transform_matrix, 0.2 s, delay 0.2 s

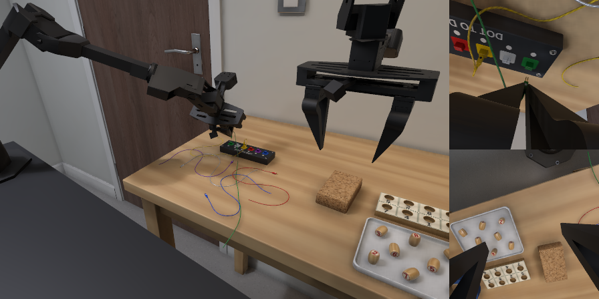R 340 -276 207, 0 -1 -100, -3 100 -1, 66. L 552 87 56, 64 3 -77, -8 100 -2, 3. Camera -28 -357 383, 69 55 -46, 61 -79 -2
right matrix: -1.000 -0.028 0.003 0.340 -0.028 1.000 -0.013 -0.276 -0.002 -0.013 -1.000 0.207; gripper: 0.066
left matrix: -0.764 -0.078 0.640 0.552 -0.074 0.997 0.034 0.087 -0.641 -0.021 -0.768 0.056; gripper: 0.003

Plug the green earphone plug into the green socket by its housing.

right matrix: -1.000 -0.029 0.001 0.340 -0.029 1.000 -0.012 -0.275 -0.001 -0.012 -1.000 0.207
left matrix: -0.772 -0.079 0.631 0.551 -0.075 0.997 0.032 0.086 -0.632 -0.023 -0.775 0.053; gripper: 0.000
